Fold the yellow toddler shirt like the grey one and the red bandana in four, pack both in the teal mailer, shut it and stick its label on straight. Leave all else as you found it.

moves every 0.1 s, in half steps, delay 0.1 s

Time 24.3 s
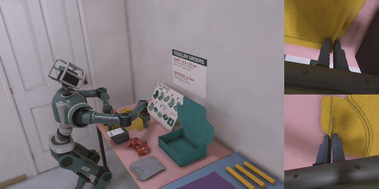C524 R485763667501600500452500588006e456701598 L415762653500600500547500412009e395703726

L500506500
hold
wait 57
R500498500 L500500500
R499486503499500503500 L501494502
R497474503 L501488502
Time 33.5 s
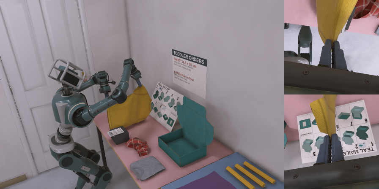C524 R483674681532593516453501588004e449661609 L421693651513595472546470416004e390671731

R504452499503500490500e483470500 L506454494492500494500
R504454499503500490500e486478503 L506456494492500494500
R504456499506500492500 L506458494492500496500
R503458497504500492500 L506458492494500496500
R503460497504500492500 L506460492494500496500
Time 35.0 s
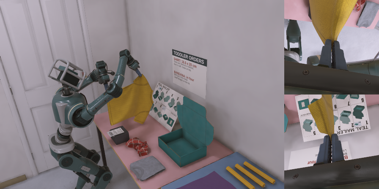C524 R485653680545587522453502588004e442650610 L423673648518591462543458421004e388663728

hold
hold
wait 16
R504494488 L506494487e494480489
R509490478 L512490474e490466478
R510488473 L513488472e493474475
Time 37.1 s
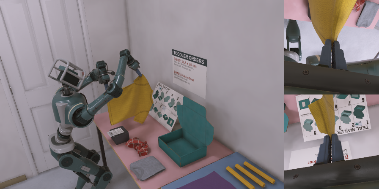C524 R486652677545587522453502588004e442650608 L425672645518591462544458420004e387660726

R508490480 L510490480
R506492487500502500500 L506494487
R503494490 L505496490
L502496493
L499498498
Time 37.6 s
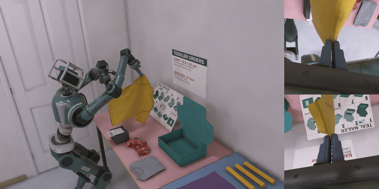C524 R487650674545587522454502589004e442649607 L426670641518591462543458420004e386658721

R496500508 L496500508
R491502516 L493504515
R486504522 L486506522
R486506526 L486506526
R487508528 L485506529
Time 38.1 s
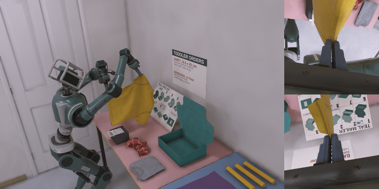C524 R485651678545587522454502589004e442649609 L424671646518591462543458420004e386659726

R485508529 L485508529
R483508529 L484510527
R483510529 L483512529
R483514531 L482514532
R482516534 L482516534
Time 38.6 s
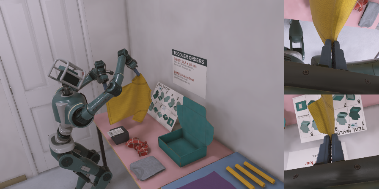C524 R480654686545587522454502589004e442649614 L419674654518590462543457421004e385662736

R481518536 L481518536
R481520536 L481520536
R481520536 L480522535
R481522536 L480522535
R480526535 L480526535503500501500
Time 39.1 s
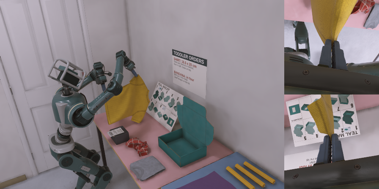C524 R475659695545587522454502589004e442650619 L415679663518590461543457421004e382667744

R482530534 L480530535505500502500
R482532534 L480534535
R480536535 L480536535503500503500
R481540536 L480540535503500503500e480520535
R483542536 L480544535505500502500
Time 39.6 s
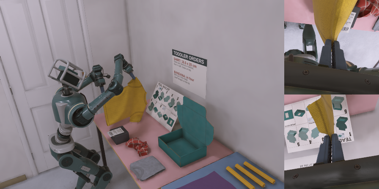C524 R470669706545587522454502589004e443652625 L409689673517592465544461419004e377674756

R480544535 L480544535
R480546535 L480546535503500503500
R481546536 L480546535505500502500
R483544536 L480544535
R480542535 L480542535505500502500
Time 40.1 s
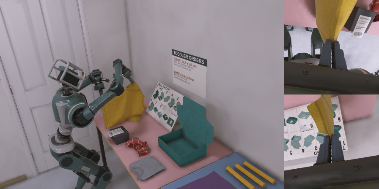C524 R464682715545587522454502589004e443657632 L403702683516593468545464418004e371682765

R480542535 L480542535506500504500
R480542535 L480542535506500504500
R480542535 L480542535508500504500
R481542536 L480542535508500504500
R481542536 L480542535508500504500
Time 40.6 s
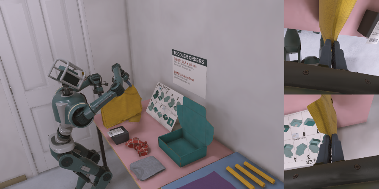C524 R459693725545587522454502589004e443661640 L398713692513596474546471416004e364689772

R480542535 L481542536508500504500
R480542535 L480542535508500504500
R482542534 L480542535508500504500
R483540536 L480542535508500504500
R481540536 L480540535506500504500
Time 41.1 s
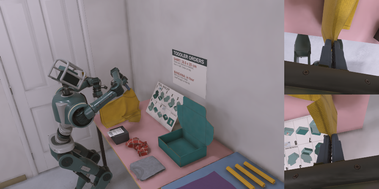C524 R454704734545587522453502589004e441665647 L393724701510597480547478414004e358694776

R480540535 L480540535506500504500
R482540534 L480540535508500504500
R482538534 L482540534508500504500
R482538532 L482538532508500504500
R482538534 L480538533508500504500
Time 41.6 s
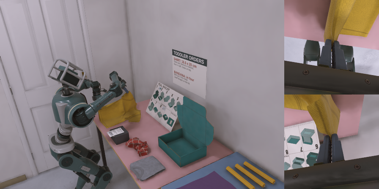C524 R448716744545587522454502589004e436671658 L388736712506599487547485413004e346700781

R482538534 L480536533508500504500
R482538534 L482536534508500504500
R482536534 L482536534508500504500
R482536534 L482538534508500504500
R482536532 L482536532508500504500
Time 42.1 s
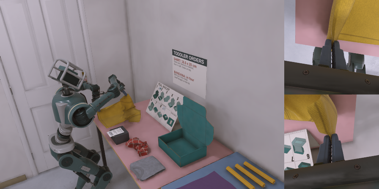C524 R443726753545587522453502589004e430677667 L383746721503600494548493412004e336705784

R482536532 L482536532508500504500
R484534533 L482534532508500504500
R485532531 L483532529508500504500
R490520519 L490520519
hold
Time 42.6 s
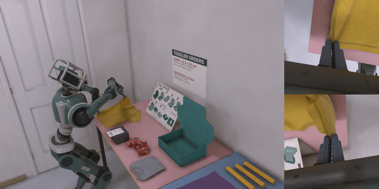C524 R439734761545587522453502588004e423683674 L378755728500600499548500412004e329707785

hold
hold
hold
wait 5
R504500494497500503500
R509502490496498506500 L501500497500498500500
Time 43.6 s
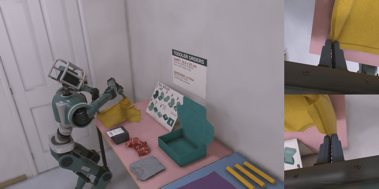C524 R439735761545587522453502588004e423683674 L378755728500600500548500412004e328707785

R510504486494498508500
R509506484494498508500 L501500497501498502500
R513508483494498508500 L501502496
R514512480494496508500 L502502495500496500500
R514514478493496511500 L502502495
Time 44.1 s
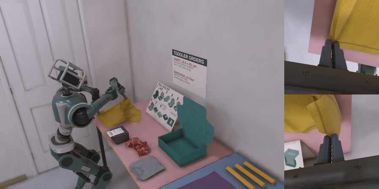C524 R442736757537591518451503587004e427684671 L379755728499600500549500413004e330707785

R517516475493498511500 L502502493
R519520474493500511500 L504504492
R518526472494500513500 L504504492
R518530472494500513500 L504504492
R518534472494500513500 L503506490
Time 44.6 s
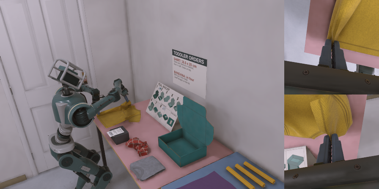C524 R446741750528595513450503586004e431687668 L379756726500600500550500414004e332708784

R515534476494500513500 L504506492
R512534479494500513500 L504506492
R510532481495500510500 L504506492
R509532484494500508500 L504506494
R506530487496500508500 L502506495
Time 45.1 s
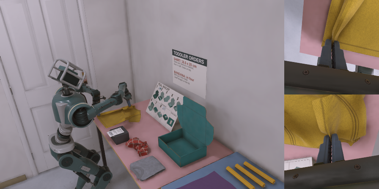C524 R450750744517598508450501586004e435692665 L380757724500600500550500414004e335709783

R505530490496500508500 L502506495
R506528492496500506500 L502506495
R504524492498500505500 L503504497
R501514496
hold
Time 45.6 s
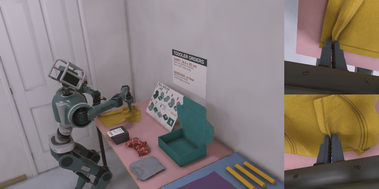C524 R452758741510599505450501586004e435697664 L381759722500600500550500414004e336711783

R501500502498500501500
hold
R500500500
hold
hold
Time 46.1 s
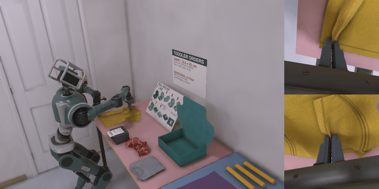C524 R452759741509599504450501586004e435697665 L381759722500600500550500414004e336711783

R501500497500500500510 L501502497502500499504
R502500495502500499509 L502502495502500499509
R504500494 L502500495
R502500495500500500506 L503500497500498500506
R503500497 L502500495
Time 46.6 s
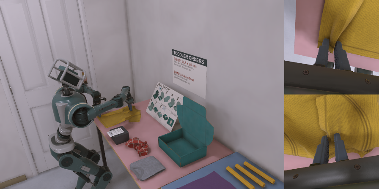C524 R452759740510599505450501586013e436697663 L382759722500600501550500414013e338711782

R502500495500500500513 L502500495500500500506
R502500495 L502500495
R502500495500498500506 L504500494500500500507
R502500495 L502500495
R504500494500500500506 L502500495500500500506
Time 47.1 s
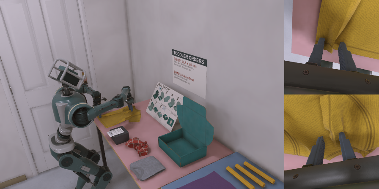C524 R453759739510599505449501586032e438697662 L383759720500600501551500414032e340711782

R502498495 L502500495
R502498495 L502500495
R502498495 L502498495
R503496497 L502496495
R503490497 L503490497
